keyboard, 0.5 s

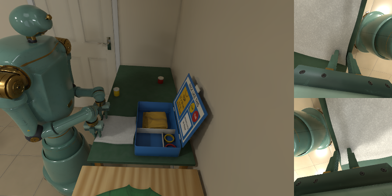R -281 820 676, 8 100 5, 100 -8 -2, 24. L -276 819 850, 8 99 -6, -100 8 2, 25. Base. Camera 1597, 3 59 80, 100 -5 0

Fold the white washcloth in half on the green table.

R> z3 L> r1 z3
